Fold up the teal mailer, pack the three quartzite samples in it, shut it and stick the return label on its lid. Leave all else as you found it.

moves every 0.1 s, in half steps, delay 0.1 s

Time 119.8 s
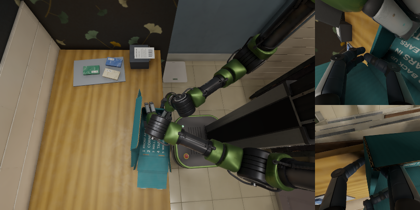C570 R517695314468594485501485401006t500487645i512510645m488510645e604626354 L500680315483560578511580441000t500500638i512487646m488486646e586624248

L506538492
hold
hold
hold
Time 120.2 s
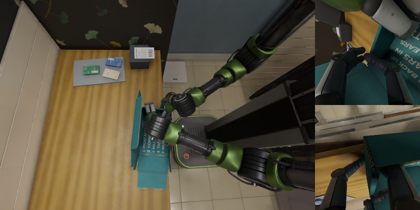C570 R517695315468594485501485401006t500487645i512511645m488511645e604626354 L500680315483560578511580441000t500499638i512487646m488486646e586624248

Rt500509497i500491497m500494497 L504524498
Rt500516492i500485493m500488494 L502510501
Rt500520491i500482492m500485493 L501498506
L501490508
Rt500518491i500482492 L501486506
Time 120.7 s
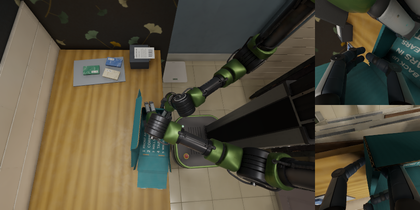C570 R517695315469594485501485401004t500489644i512510644m488510645e605626354 L500678316484560578511580441006t500509643i512487646m488486646e586624249

L503484503
Ri500482491m500485493 L509480492
L519474480t500528502i500497500m500498500
R505504504500498500500 L548480457498492499500t500522500
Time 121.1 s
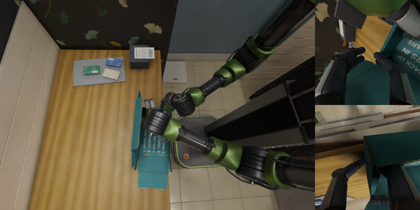C570 R517695315469594485501484401004t500489644i512510644m488510645e605626354 L500673317484561578512579440025t500529649i512486646m488486646e587624248

R508502506500496500500 L571488434500482500500i500496500m500496500
R516502513500492500500 L571492413503482500500t500487498
R523502519500490500500 L558498397504486501500t500495499i500497500m500497500
R526502521500488500500 L535504387504494501500t500503498i500504498m500504498
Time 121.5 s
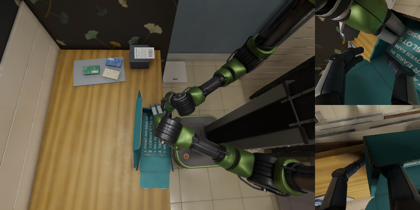C570 R519695316470594484504484401004t500489644i512510644m488510645e607626356 L511671303477561576517580442038t500537648i512482646m488482646e602626241

R525502523500488500500 L522510381506498502500t500505497i500495500m500495500
R520502519500490500500 L514512378506502502500t500494498
R514502514500492500500 L513512376506502502500t500489499i500491501m500491501
R509502508 L514510375506502502500t500488500
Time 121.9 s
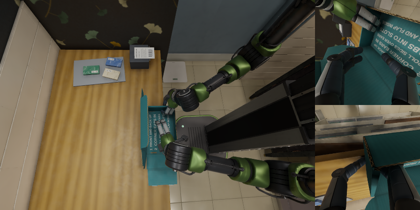C570 R522695319471594482510484402004t500489644i512510644m488510645e612625358 L514672285477558578517582445043t500538646i512479646m488479646e610626240

L513510382t500498499i500499500m500499500
L511508416t500493498i500506498m500506498
L505504455502500501500t500498500i500499500m500500501
Lt500492499i500503499m500503499
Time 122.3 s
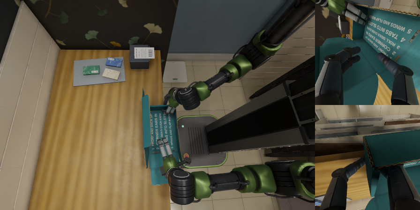C570 R523695320471594482511484402004t500489644i512510644m488510645e612625359 L516674267477555580516583447034t500529645i512478645m488478646e612626241

L501500498500500500500t500499501i500496501m500496501
Lt500499501
hold
L500504484503500500500t500503500i500496500m500496500
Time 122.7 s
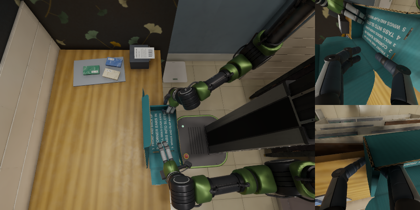C570 R523695320471594482511484402004t500489644i512510644m488510645e612625359 L516674266477555580516583447035t500527646i512475646m488475646e612626241

L497510456508502496500
L496516429514502496500t500504500i500495500m500495500
L494520415518504494500t500503500
L494522412518504494500t500505500i500495500m500495500
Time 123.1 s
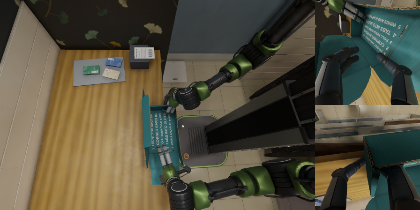C570 R523695320471594482511484402004t500489644i512510644m488510645e612625359 L515676259478551583517586451042t500530645i512471646m488471646e607626241

L492522414518504491500
L485522426517502485500t500505500i500495500m500495500
L472518446519502477500t500503500
L462516461521502468500t500504500i500495500m500495500
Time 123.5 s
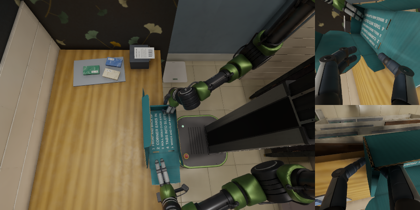C570 R523695320471594482511484402004t500489644i512510644m488510645e612625359 L513680244484542589523590462053t500536645i512466646m488466646e595625236

L457514470522502464500
Rt500517492i500481491 L456512478520500462500t500504500i500496500m500496500
L459512484516498461500
L463512498512494460500t500504500i500496500m500496500
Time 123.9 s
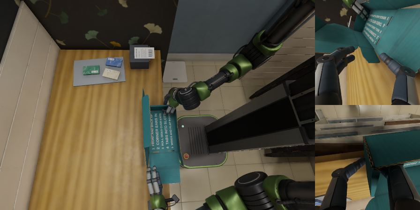C570 R523695320471594482511484402004t500489644i512510644m488510645e613625359 L506682240491533594540588472061t500539645i512462646m488462646e576620226

L467512515507492459500
L474516541503490464500i500498500m500498500
L482520573502490468500
Rt500514494i500484492m500487494 L487524598500492477500t500497500i500502500m500502500
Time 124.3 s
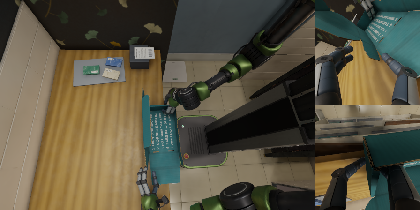C570 R523695320471594482511484402004t500489644i512510644m488510645e613625359 L500684243494530595559578479067t500542645i512459646m488459646e564615224

Rt500512495i500485493m500489495 L495524611500496484500t500492499i500506500m500506500
Rt500506498i500492497m500494498 L497524596t500499500i500501500m500501500
Rt500501500i500499500m500499500 L504526562t500491499i500508500m500508500
Rt500499500i500501500m500501500 L506524528t500497500i500503500m500503500
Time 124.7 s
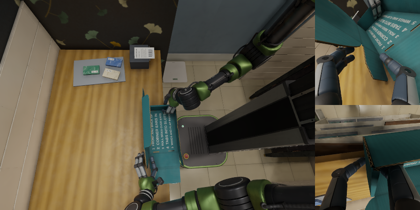C570 R523695320471594482511484402005t500488644i512510644m488510645e613625359 L499689260495530595567572481059t500538645i512462646m488462646e562615229

Ri500501500 L507520508500500503500t500494500i500504500m500505500
L507514501499500504500t500489498i500509499m500509499
L510512500499500507500t500481495i500517497m500516497
L509510502501502508500t500482495i500517497m500516497
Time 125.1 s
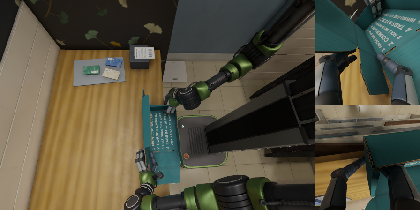C570 R523695320471594482511484402008t500487645i512512644m488512645e613625359 L500691261495532595567572480039t500526644i512470646m488471646e562615229

L509508502504502508500t500507502i500498501m500498501
L507506503505502509500t500508503i500498502m500496502
Rt500501499 L510506503507502511500t500509503i500498502m500495502
Lt500507502
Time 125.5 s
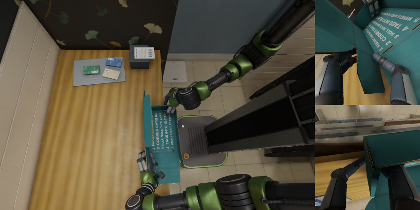C570 R523696320471594482511484402008t500487644i512512644m488512645e613625359 L501691261495533594564573478033t500524645i512474647m488475646e564616230

R500502500 Lt500506502
L509510502506500505500t500506501
hold
Rt500505498i500499500m500497499 Li500501500
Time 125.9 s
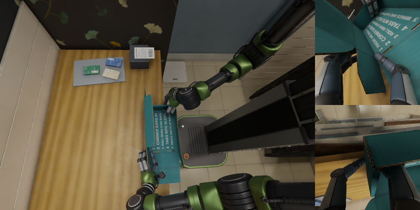C570 R523696320471594482511484402008t500487644i512512644m488512645e613625359 L501691261495533594563574477035t500526647i512474647m488475646e565616230

Rt500513494i500492498m500490497
Rt500520490i500486495m500485494
Rt500518491 Lt500505499
Rt500518491i500486495m500485494 Li500502500
hold
Li500502499
Ri500486494m500485493 Lt500507500
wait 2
Lt500507500
hold
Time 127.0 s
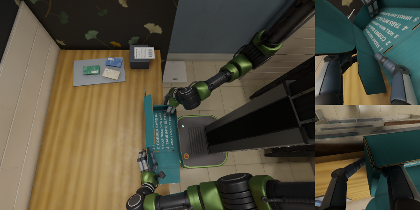C570 R523696320471594481511484402004t500490643i512511644m488510645e613625359 L501691261495533594563574477034t500526645i512475646m488475646e565616230

hold
R500500500500500500500
Lt500507500
Li500501500
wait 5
Rt500517492 Lt500507499
Rt500516493i500487495m500486494
Rt500511495i500491497m500490496 L510510500506500505500t500503500
Rt500503499i500497499m500497499 L510510500507502511500t500496499i500504499m500504499
Rt500499500i500501500m500501500 L513508500507504513500t500490498i500508498m500508498
L513506500507504516500t500485494i500513496m500513496
L510506503506504518500t500488495i500514496
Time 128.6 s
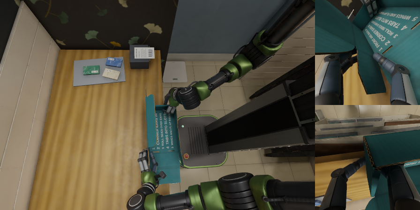C570 R523695320471594481511484402007t500488644i512512645m488512646e613625359 L501691261495534594560576476024t500518644i512476646m488480645e567618231

Lt500493498i500512497m500506499
Lt500499501i500510498m500499501
Rt500501499 Lt500502502i500508499m500496503
R500500500t500501500i500501501 Lt500504501i500507498m500494502
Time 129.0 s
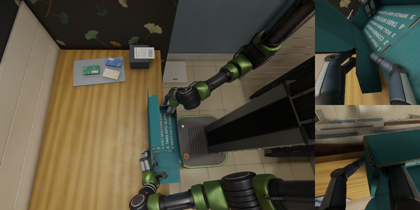C570 R523695320471594481511484402008t500487644i512512645m488512646e613625359 L502691261494534594558578476018t500515643i512475647m488486644e569618231

Rt500509496i500494498m500492497 Lt500505502i500506499
Rt500518492i500488496m500485494 Li500505499m500496501
Rt500519490i500486494m500484493 Lt500505501m500497501
Rt500518491 Li500504499
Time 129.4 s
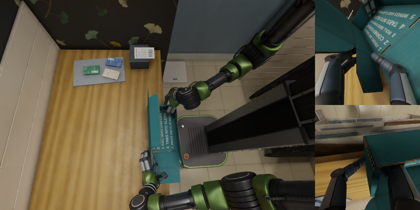C570 R523696320471594481511484402004t500490643i512511644m488510645e613625359 L502691261494533594557578476023t500518645i512475647m488480646e569618231

Lm500498500
Lt500504501
Li500503499m500499500
hold
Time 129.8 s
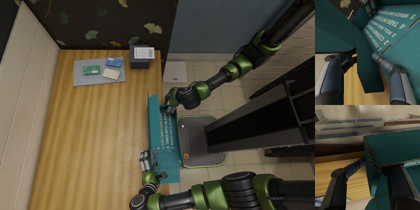C570 R523696320471594481511484402004t500490643i512511644m488510645e613625359 L502691261494534594557578476025t500519645i512475647m488479646e569618231

hold
hold
Li500502500
Lm500499500
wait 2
L505502504507504503500t500502500i500502500
L503500505t500501500i500501500
L502496504507502501500i500499500
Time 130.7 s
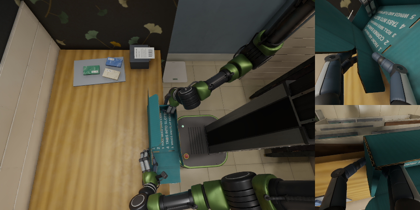C570 R523696320471594481511484402004t500490643i512511644m488510645e613625359 L502691261494533594558578476026t500520645i512476647m488478646e569618231

L500492503506500499500
L500486500505500497500t500502500i500497500m500498500
L500482490505500497500t500501500i500499500m500499500
L500480456504498495500t500507500i500493500m500494500
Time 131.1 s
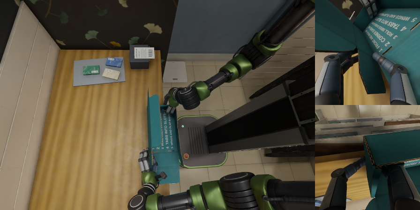C570 R523696320471594481511484402004t500490643i512511644m488510645e613625359 L501689260495531595560577478030t500522645i512473647m488476646e568618231

L503480420i500496500m500495500
L510476395500504510500t500511500i500493499m500491500
L519474394497508526500t500505500i500499499m500497500
L532474426493510538500t500504500m500497500
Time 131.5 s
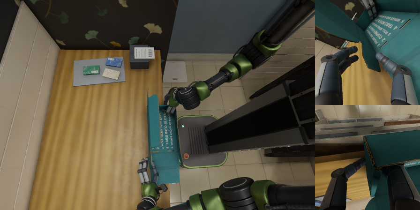C570 R523696320471594481511484402004t500490643i512511644m488510645e613625359 L502686246495531595556580477045t500531645i512468646m488469646e568617226

L543478463486508543500t500500501i500500501m500499500
L549480496482504542500t500496500i500502500m500502500
L550480512479502542500t500498500i500503500
L548480523479500542500t500496499i500504499m500503500
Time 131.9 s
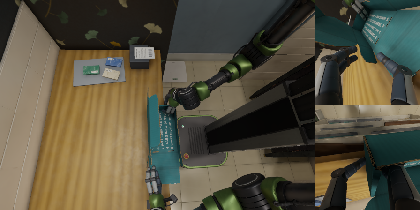C570 R523696320471594481511484402004t500490643i512511644m488510645e613625359 L509682242489538592534588467042t500529646i512470647m488470646e585624231

L546478535478500539500t500491498i500508499m500507499
L538474564477498528500t500498500i500501500m500501500
L532470593476494520500t500493498i500505499m500506499
Ri500486494 L525466615477492512500t500501501i500502501m500502501
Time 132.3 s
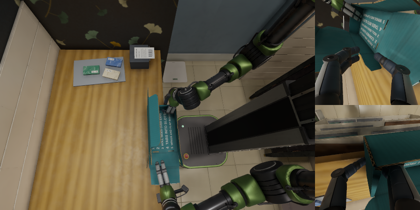C570 R523696320471594481511484402004t500490643i512511644m488510645e613625359 L516678253480549585518587453030t500522644i512475646m488475646e604626240

L521468623477492510500t500497500i500503500m500502500
L509474626483494505500t500490497i500508498m500507498
L496482626490496502500t500498501i500504500m500504500
L484486624494498501500t500503502i500500501m500500501
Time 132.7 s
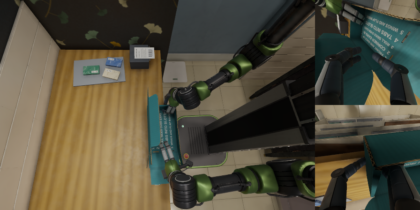C570 R523696320471594481511484402004t500490643i512511644m488510645e613625359 L517674272476557579517582446020t500517643i512481645m488480645e614626240

L479490624496498499500t500499500i500502500m500502500
L478490626496498499500t500498501i500502501m500502501
L478490626496498499500t500496499i500502500m500502500
L479490627496500499500t500490497i500508498m500508498
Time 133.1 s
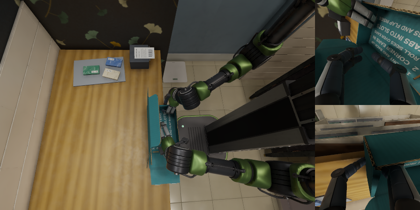C570 R523696320471594481511484402004t500490643i512511644m488510645e613625359 L513673293475560576518580443019t500518645i512481646m488481646e607626240

L478494626497500497500t500498500i500504500m500505500
L476498625i500503501
L475506616498500499500t500499500i500501500m500501500
L482514583t500501501i500501500m500500501
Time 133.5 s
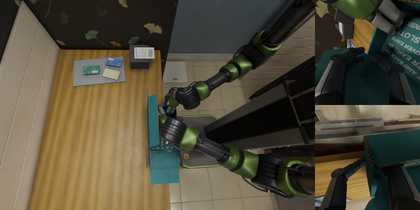C570 R523696320471594481511484402004t500490643i512511644m488510645e613625359 L508673314476561575519579442011t500514644i512486646m488486646e596626245

L490520544t500496499i500504499m500504499
L498524512t500502501i500499500m500499500
L501522498i500499501m500499500
L504520495m500499501
